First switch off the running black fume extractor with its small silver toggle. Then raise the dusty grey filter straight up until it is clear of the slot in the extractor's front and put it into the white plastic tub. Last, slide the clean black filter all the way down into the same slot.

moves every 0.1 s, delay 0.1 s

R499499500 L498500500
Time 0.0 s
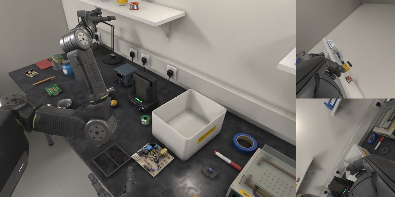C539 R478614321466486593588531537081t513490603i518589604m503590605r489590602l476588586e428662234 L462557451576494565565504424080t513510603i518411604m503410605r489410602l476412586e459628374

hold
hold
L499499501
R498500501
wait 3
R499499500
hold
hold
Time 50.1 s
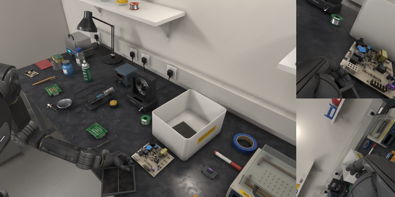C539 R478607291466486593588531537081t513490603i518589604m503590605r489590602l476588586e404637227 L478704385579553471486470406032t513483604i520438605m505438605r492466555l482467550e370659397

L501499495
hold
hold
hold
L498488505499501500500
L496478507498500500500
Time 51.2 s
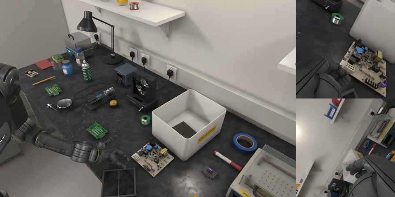C539 R478607291466486593588531537081t513490603i518589604m503590605r489590602l476588586e404637227 L471696382579550463487455412032t513483604i520438605m505438605r492466555l482467550e362656400

L461499489476495503500e466486504
L462500488476494503500e466485500
L463501488476494503500e467485496
L466501486475494503500
L468501485475493503500
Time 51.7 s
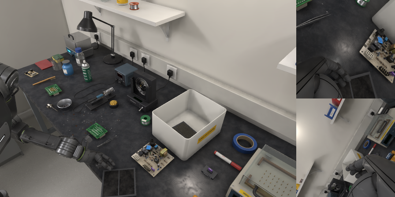C539 R478607291466486593588531537081t513490603i518589604m503590605r489590602l476588586e404637227 L456695377580539454496427431032t513483604i520438605m505438605r492466555l482467550e348650400

L472502483476492504500
L476503482477491504500
L481504480477491504500
L486505478477490504500
L492506475478489504500
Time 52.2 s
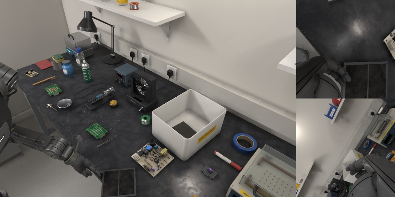C539 R478607291466486593588531537081t513490603i518589604m503590605r489590602l476588586e404637227 L446696369584527453507409460032t513483604i520438605m505438605r492466555l482467550e340646396

L496508474479488505500
L499516475481489505500
L500524478483490505500
L500530486489493503500
R499499501 L500529493
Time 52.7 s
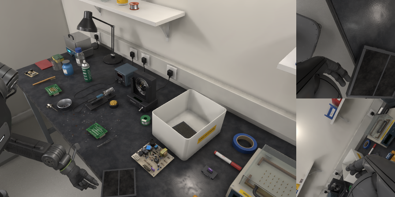C539 R478607291466486593588531537081t513490603i518589604m503590605r489590602l476588586e404637227 L445701360589521460517402486032t513483604i520438605m505438605r492466555l482467550e340647388

L499520499
hold
hold
hold
hold
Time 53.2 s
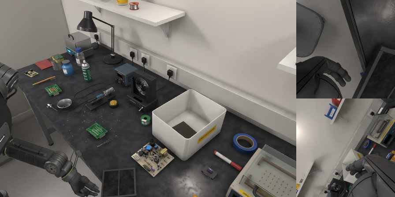C539 R478607291466486593588531537081t513490603i518589604m503590605r489590602l476588586e404637227 L445708358590520462519402492032t513483604i520438605m505438605r492466555l482467550e342649386

L506500501500501500500
L512501502
L515501503499501500500
L515501503
L513500503
L512499502
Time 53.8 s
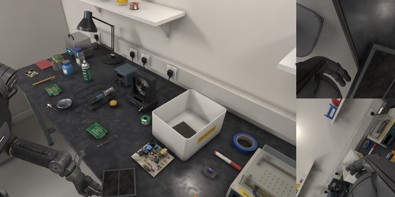C539 R478607291466486593588531537081t513490603i518589604m503590605r489590602l476588586e404637227 L449709359590520461519402492032t513483604i520438605m505438605r492466555l482467550e346651387

hold
hold
L501500501
Lt500497500i500502500m500502500
Lt500495500i500504500m500504500
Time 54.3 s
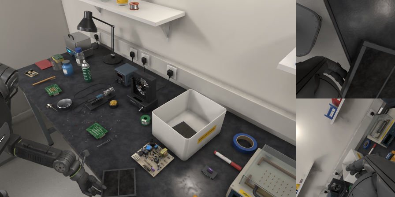C539 R478607291466486593588531537081t513490603i518589604m503590605r489590602l476588586e404637227 L453709359590520461519402492032t513483604i520438605m505438605r492466555l482467550e349652387

hold
Lt500496500i500504500m500504500
Lt500496500i500504500m500504500
Li500504500m500504500
Lt500496500i500504500m500504500
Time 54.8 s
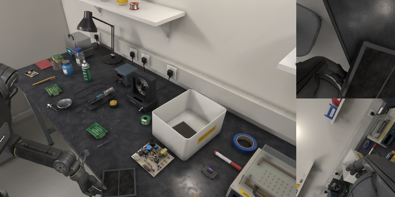C539 R478607291466486593588531537081t513490603i518589604m503590605r489590602l476588586e404637227 L453709359590520461519402492019t513476604i520445605m505445605r492466555l482467550e349653387

Li500504500m500504500
Lt500496500i500504500m500504500
Lt499496500i500504500m500504500
Lt499496500i500504500m500504500
Lt500496500i500504500m500505500
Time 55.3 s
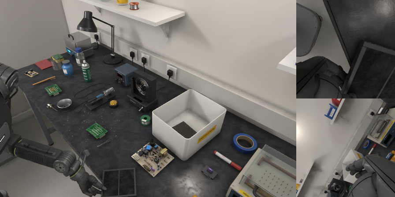C539 R478607291466486593588531537081t513490603i518589604m503590605r489590602l476588586e404637227 L453709359590520461519402492009t513472605i520450605m505450605r492466555l482467550e349653387

Lt500501500i500505500m500499500
Lt500496499i499501500m500502499
Lt501488496i499504498m500505497r500500499l500500498
Lt502480493i498506497m500508496r500500497
L499498501t502480492i498509496m499509496l501500498e500500504
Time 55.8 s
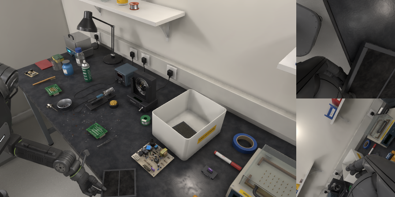C539 R478607291466486593588531537081t513490603i518589604m503590605r489590602l476588586e404637227 L453709359590520461519402492006t512471604i520452605m505451605r492466555l482467549e349653387

L499492503m499509496l501500498
L500485507r500500498
L500479510i499510496r500500498l500500498
L501476513r500500498l500500498
L502473517
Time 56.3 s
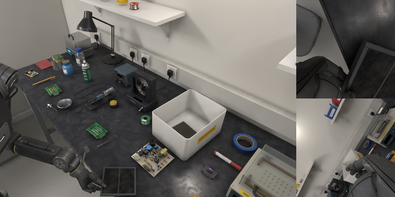C539 R478607291466486593588531537081t513490603i518589604m503590605r489590602l476588586e404637227 L453703362590520461519402492005t513469604i520452605m505452605r492466551l482467546e348652389

L502472521r500500498l500500498e498496520
L502474521e499497520
L502480517
L501487511r500499498l500499499
hold
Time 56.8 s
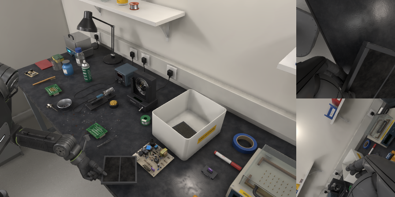C539 R478607291466486593588531537081t513490603i518589604m503590605r489590602l476588586e404637227 L454694369590521461519402492005t513470604i520452605m505452605r492466549l482467544e347651396

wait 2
Lr499499499l500499499
hold
L501496502501502499500
L506489506502505497500
L512478511503510495500e509501516
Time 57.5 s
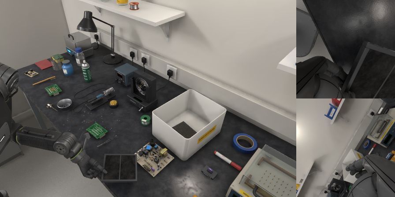C539 R478607291466486593588531537081t513490603i518589604m503590605r489590602l476588586e404637227 L455693369589520460518402492005t513469604i520452605m505452605r491465547l482465543e348651397

L519467516503514492500e514502519
L524457520504518490500e521501531
L527452522504521488500e528498547
L528450524505522488500e534492559
L528451527506522488500e537485563
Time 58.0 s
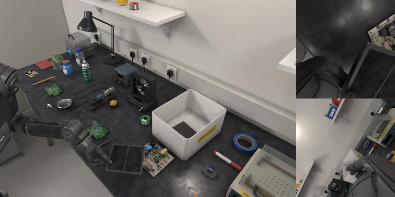C539 R478607291466486593588531537081t513490603i518589604m503590605r489590602l476588586e404637227 L463678375580513442504401484005t513470604i520452605m505452605r491465547l482465543e357651412

L526454530508522489500
L524458534510521491500
L522462537512521492500e536463560
L520466540514520494500e534458556
L518470543515519495500
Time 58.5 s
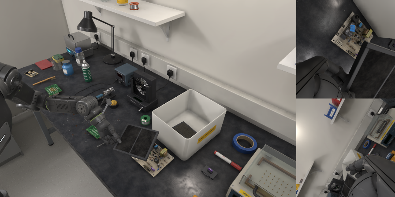C539 R478607291466486593588531537081t513490603i518589604m503590605r489590602l476588586e404636227 L474660388560513421484405473005t513469604i520452605m505452605r491465547l482465543e372638437

L517474545517519496500
L515476547517518496500
L513479547518517497500
L512481548519516497500
L511483548520516498500
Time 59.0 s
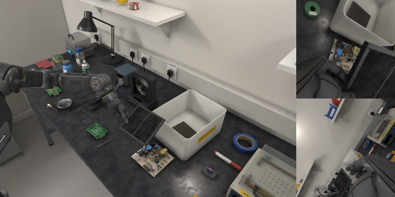C539 R478607291466486593588531537081t513490603i518589604m503590605r489590602l476588586e404636227 L479652405541528413472413459005t513469604i520452605m505452605r491465547l482465543e380626449

L510485548520516498500
L509487548520515499500
L508488549521514499500
L508489549521514499500e516464513
L507490549522514499500e515462512
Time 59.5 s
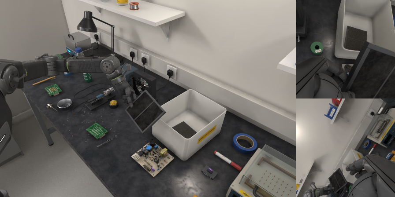C539 R478607291466486593588531537081t513490603i518589604m503590605r489590602l476588586e404637227 L484646428521554418458430443005t513469604i520452605m505452605r491465547l482465543e389610457

L506491549522513499500
L506491548522513499500
L505491548522513499500e514486502
L505491547522513500500e514487501
L504491547522513500500e512490500
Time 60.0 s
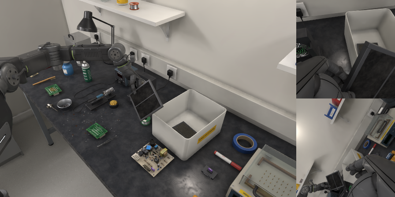C539 R478607291466486593588531537081t513490603i518589604m503590605r489590602l476588586e404637227 L486644449507576436445449434005t513469604i520452605m505452605r491465547l482465543e394600459

L504491547523512500500e513495499
L503491545523512501500e512498498
L502491544523512501500e511496499
L501490543523512502500e509494499
L499490542523511502500
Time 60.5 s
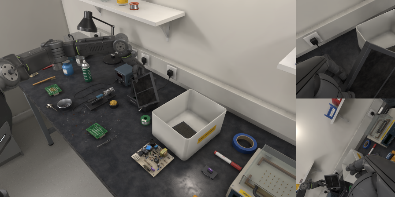C539 R478607291466486593588531537081t513490603i518589604m503590605r489590602l476588586e404637227 L488641469496593462433470432005t512469604i520452605m505452605r491465547l482465543e399598459

L497489541524510503500
L495488538524509504500
L492486536524507505500
L488484530524505506500
L483482524524502507500
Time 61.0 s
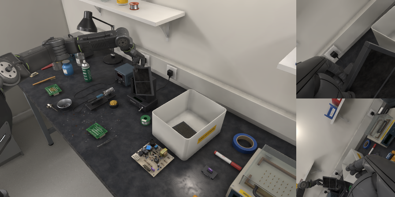C539 R478607291466486593588531537081t513490603i518589604m503590605r489590602l476588586e404636227 L486636487488599495425488435005t512469604i520452605m505452605r491465547l482465543e400595459

L479481519524499509500
L477481516523497510500
L483484518521496510500
L495490525518496508500
L507498527513497506500
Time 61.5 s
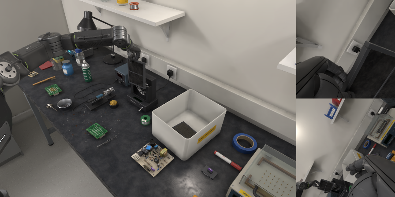C539 R478607291466486593588531537081t513490603i518589604m503590605r489590602l476588586e404636227 L478629497475593527427500432005t512470604i520452605m505452605r491465547l482465543e398593460

L514503525
L514505518
hold
L503501503
hold
